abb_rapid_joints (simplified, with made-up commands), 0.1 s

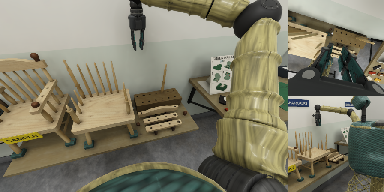R joints 129 45 68 90 117 97 -129, 763 -275 555, 0 0 -100, -17 -98 0, 27. Torso joints 545. Base. Head -24 43. Camera 126 -34 779, 67 -29 -68, -40 -92 0
MoveAbsJ [129.2,44.6,67.8,89.6,117.0,96.9,-128.8], v10, fine, tool0;
g_MoveTo 27.1;
Set_torso [545.4];
Set_base [0.0,0.0,0.0];
Set_head [-23.8,42.9];

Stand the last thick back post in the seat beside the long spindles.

MoveAbsJ [129.2,48.4,66.5,89.6,114.8,97.5,-132.5], v400, fine, tool0;
Set_head [-23.7,42.9];
